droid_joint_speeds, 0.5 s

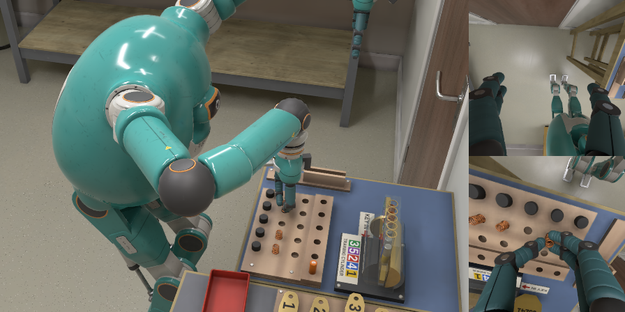R joints 112 85 -79 129 102 -84 -39, 395 -227 28, 1 -2 -100, -32 95 -2, 3, tips 0 -10 145, 12 10 146, -12 10 147. L joints 129 72 -75 91 -67 106 -38, 495 223 203, 0 0 -100, 0 -100 0, 126, tips 0 75 145, 12 -74 147, -12 -74 147. Torso joints 415. Base. Camera 492 -1180 974, -17 74 -65, 98 22 0

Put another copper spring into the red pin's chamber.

[0.28, -0.01, 0.08, -0.49, 0.30, -0.34, -0.37, 1.00, 0.000, 0.000, 0.000, 0.000, 0.000, 0.000, 0.000, 0.000, 0.000, 0.00, 0.00, 0.00, 0.00, 0.00, 0.00, 0.00, 0.00, 0.000, 0.000, 0.000, 0.000, 0.000, 0.000, 0.000, 0.000, 0.000, 0.000, 0.000, 0.000, 0.000]
